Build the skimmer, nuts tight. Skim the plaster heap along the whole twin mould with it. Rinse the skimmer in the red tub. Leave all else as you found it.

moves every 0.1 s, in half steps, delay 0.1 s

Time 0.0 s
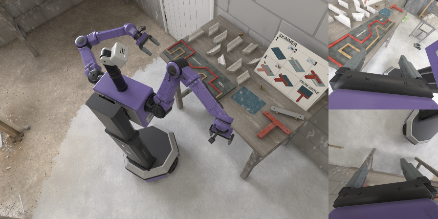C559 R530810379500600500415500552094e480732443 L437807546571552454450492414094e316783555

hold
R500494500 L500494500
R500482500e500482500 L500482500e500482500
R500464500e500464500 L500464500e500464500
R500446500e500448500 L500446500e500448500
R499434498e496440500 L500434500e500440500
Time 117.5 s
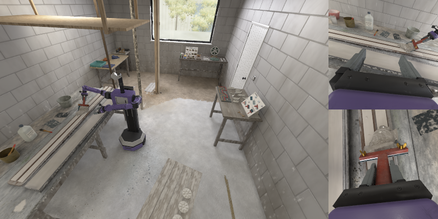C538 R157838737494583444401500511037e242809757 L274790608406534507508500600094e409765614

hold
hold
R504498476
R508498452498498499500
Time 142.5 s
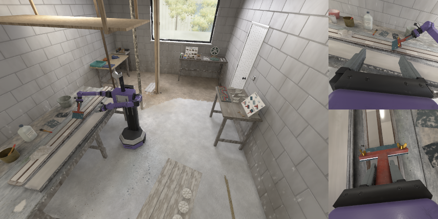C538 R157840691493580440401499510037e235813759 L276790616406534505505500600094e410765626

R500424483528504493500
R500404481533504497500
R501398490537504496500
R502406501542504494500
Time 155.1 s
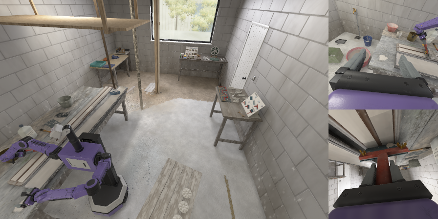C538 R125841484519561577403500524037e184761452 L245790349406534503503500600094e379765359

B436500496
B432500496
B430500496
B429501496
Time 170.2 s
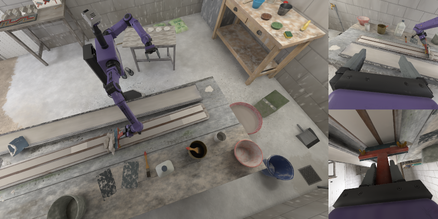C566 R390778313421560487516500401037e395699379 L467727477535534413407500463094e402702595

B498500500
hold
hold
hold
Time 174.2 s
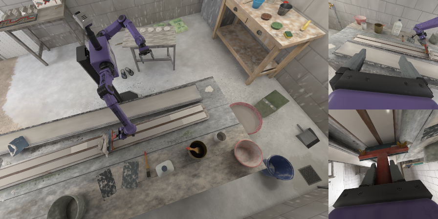C566 R376778308421560486517500401037e381699374 L452727473535534413407500463094e387702591

B496500501
B496500500
B496500500
B497500500
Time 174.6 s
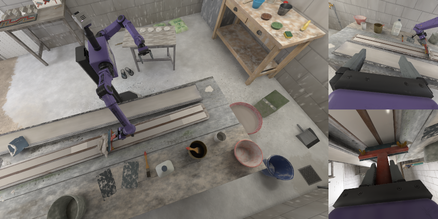C566 R375778308421560486517500401037e379699374 L451727472535534413407500463094e385702590

B497500500
hold
B498500500
B498500500
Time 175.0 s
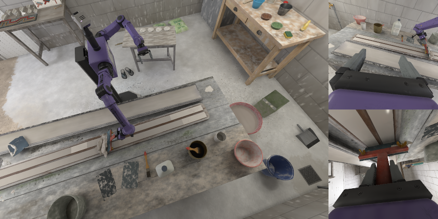C566 R374778308421560486517500401037e378699374 L450727472535534413407500463094e384702590

B498500500
B498500500
hold
hold
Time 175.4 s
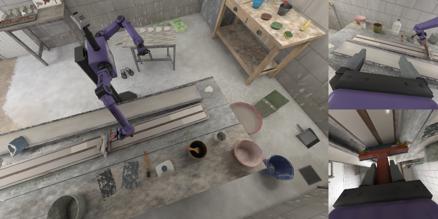C566 R373778307421560486517500401037e377699373 L449727472535534413407500463094e383702590

hold
B498500500
B497500500
hold
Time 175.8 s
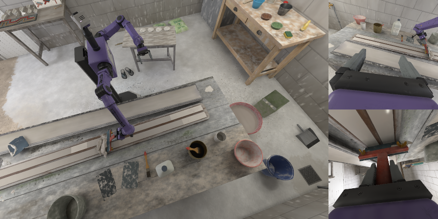C566 R373778307421560486517500401037e377699373 L449727472535534413407500463094e383702589

hold
B499500500
B497500500
B497500500
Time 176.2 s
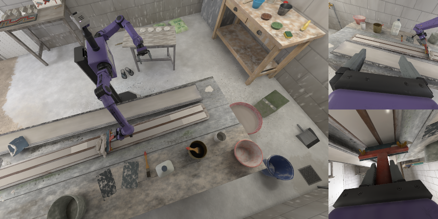C566 R372778307421559486517500401037e376699373 L448727471535534413407500463094e382702589

B496500500
B496500500
B495500500
B495500500
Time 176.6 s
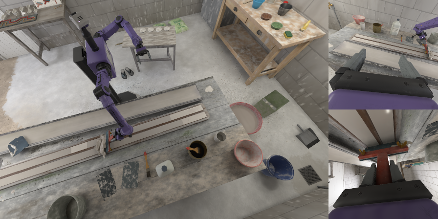C566 R370778306421560486517500401037e375699373 L446727471535534413407500463094e380702589

B495500501
B495500501
B495500500
B495500500
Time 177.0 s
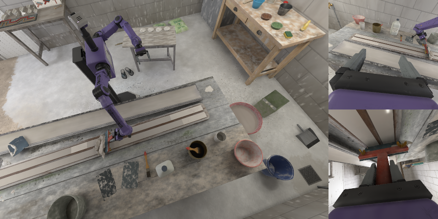C566 R368778306421560486517500401037e373699372 L444727471535534413407500462094e378702588

B496500500
B496500500
B497500500
B498500500
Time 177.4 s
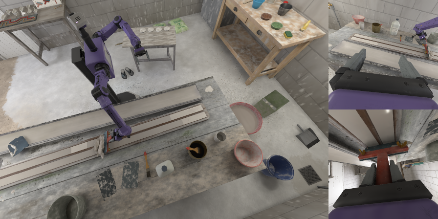C566 R367778305421560486517500401037e371699371 L442727470535534413407500462094e377702588

hold
B499500500
hold
hold
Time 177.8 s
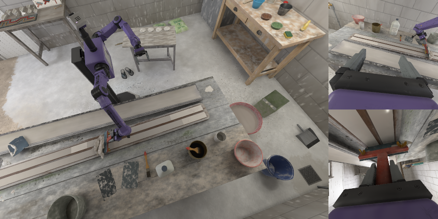C566 R366778305421560486517500401037e370699371 L442727470535534413407500462094e376702587

hold
hold
R482500496501498501500
R463498492501494501500
R442498488500490500500
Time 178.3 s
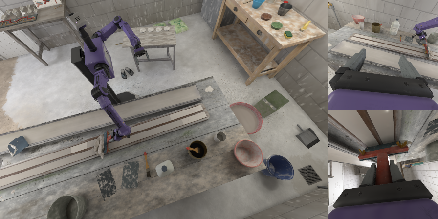C566 R366778305421560486517500402037e370699371 L442727470535534413407500462094e376702587

R428498488499488501500
R421500487499488501500
R415500484499490501500
R412500479e472480506
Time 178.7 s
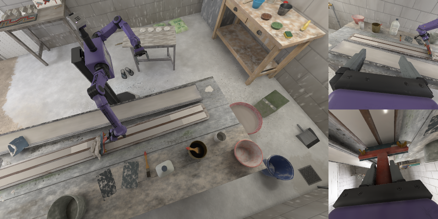C566 R356778303422560481523500403037e365695372 L442727470535534413407500462094e376702587

R408500477500496503500e475486503
R405500475e475494500
R403500473e473498499
R402500472e473504496
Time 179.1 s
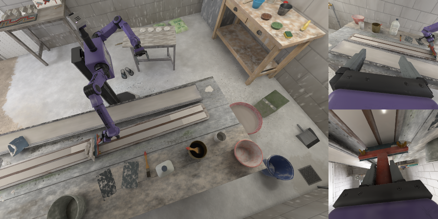C566 R343778300423560479526499404037e360692372 L442727470535534413407500462094e376702587

R402500472e473506496
R402500472e476508496
R402498472500498503500e473510493
R402500472e473512493
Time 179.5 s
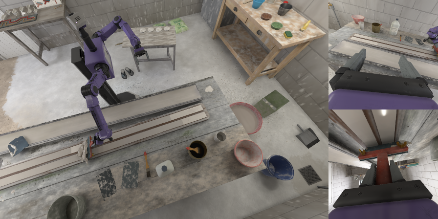C566 R328778296423560479526500404037e356693371 L442727470535534413407500462094e376702587

R402498472e470514493
R403500473e472520492
R405500472e469524492
R405500472e470526493
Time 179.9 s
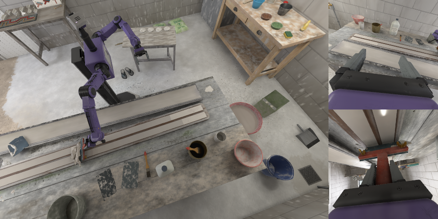C566 R313778291423560478527500404037e350695370 L442727470535534413407500462094e376702587

R406500473e469528492
R418500476e473528493
R435500481e477522498
R459500488e486514500
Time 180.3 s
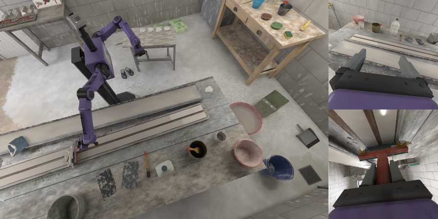C566 R299778287423560478527500404037e345699369 L442727470535534413407500462094e376702587

R477498495e493506502
R490498499499500501500e497502500
Re500500500
hold
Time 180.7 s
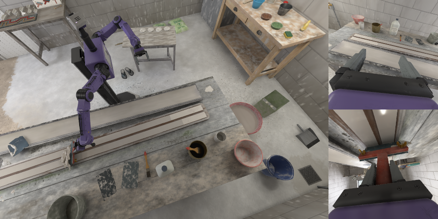C566 R294778285423560478528500404037e343701369 L442727470535534413407500462094e376702587

hold
R490498513
R488496524501498501500
R505490535503498494500
R530480541507500487500
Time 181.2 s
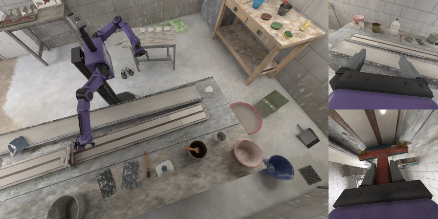C566 R293778286423560477529500404037e343699369 L442727469535534413407500462094e376702587

R560470542508502480500
R581464537510502476500
R587454528511500469500e484444534
R582444521512500462500e472448537
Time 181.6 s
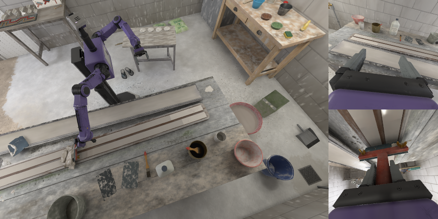C566 R299775293429568479528500404037e340690373 L442727470535534413407500462094e376702587

R572432514512500456500e461456537
R562420510513500455500e457466536
R554412508513500452500e457476530
R548408505513500452500e459484525
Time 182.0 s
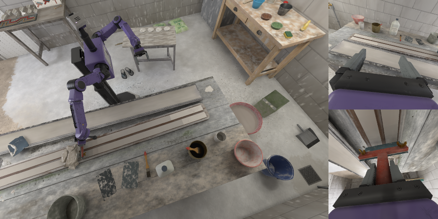C566 R312766296446583485528501404037e335683379 L442727469535534413407500462094e376702587

R545414502513500452500e468494516
R545424502513500452500e476502507
R547438504513500452500e480512500
R548450505512500450500e483518495
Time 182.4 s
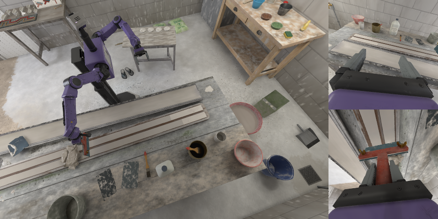C566 R319753296470595493528502404037e330682382 L442727470535534413407500462094e376702587

R551462508513500449500e483524492
R554474508513500449500e483528489
R557484510515498450500e483532486
R558494512515498450500e481536485
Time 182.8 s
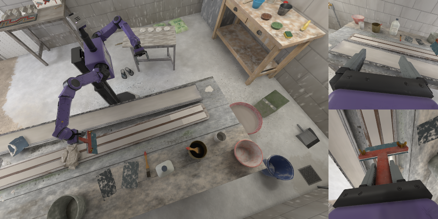C566 R327747297497600501528502404037e327685381 L442727470535534413407500462094e376702587

R558504515515498450500e480538486
R560508516513498452500e481538488
R554510516513498457500e483538489
R547510515511498466500e486530492
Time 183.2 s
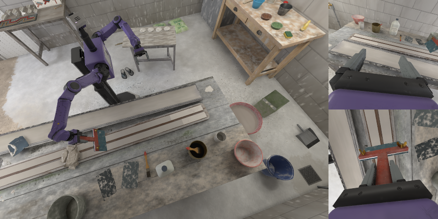C566 R336747299524597509530502405037e324691378 L442727469535534413407500462094e376702587

R530506509508500477500e491522494
R517502505504500487500e494512497
Re499504499
hold
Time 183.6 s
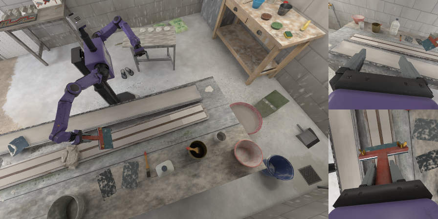C566 R342749301538592514531502405037e322695377 L442727469535534413407500462094e376702587

R500498503500500497500
hold
R499498501500500497500
hold
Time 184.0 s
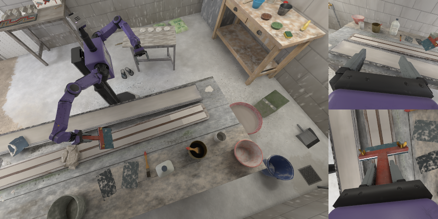C566 R342749301539591514531501405037e322695377 L442727470535534413407500462094e376702587

R500496503500500497500
R500496503 B496500500
B489500500
B481500501
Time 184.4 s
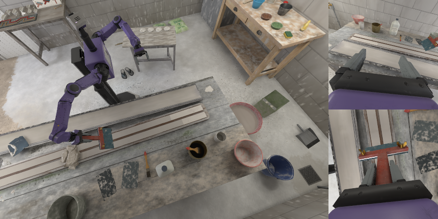C566 R342749301539591514531501405037e321695377 L442727469535534413407500462094e375702587

B473500501
B465500501
B458500500
B451500501
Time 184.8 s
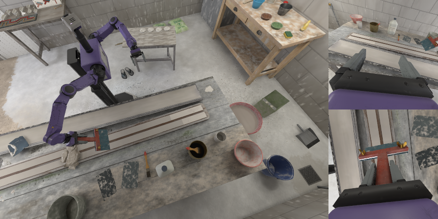C566 R332749298539591514531501405037e311695374 L431727466535534413407500462094e365702584

B446500501
B441500501
B436500501
B432500502
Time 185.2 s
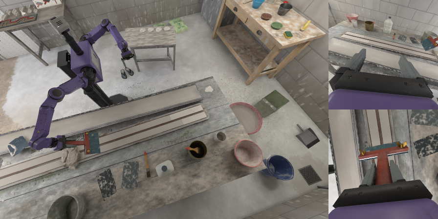C566 R310749291539591514531501405037e289695367 L410727460536534413407500462094e343702577

B430500502
B429500502
B428500502
B427500502
